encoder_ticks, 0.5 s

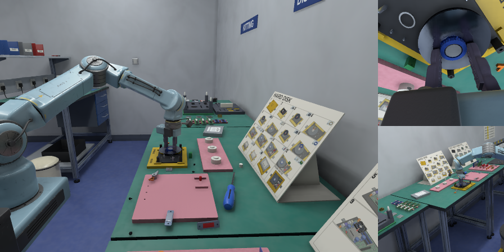R joints 20 65 -65 94 42 78 90, 372 -459 865, 1 1 -100, 57 82 1, 34. Torso joints 503. Base. Camera -508 -496 1219, 96 -3 -29, -3 -100 0
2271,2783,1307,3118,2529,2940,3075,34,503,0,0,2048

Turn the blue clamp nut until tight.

2245,2833,1239,3137,2564,3000,3281,0,503,0,0,2048
